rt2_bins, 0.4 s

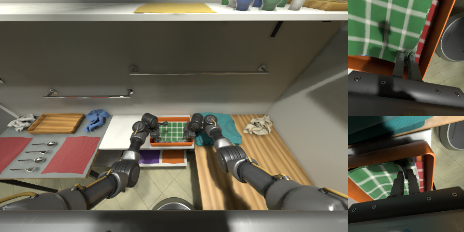R 585 -88 54, 6 24 -97, -100 -2 -7, 11. L 581 117 65, 7 -13 -99, -100 -2 -7, 11. Base. Head 0 49. Camera 129 0 807, 66 0 -75, 0 -100 0

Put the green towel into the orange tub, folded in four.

0 126 128 145 128 127 128 223 126 128 145 128 126 130 223 128 128 128 128 128
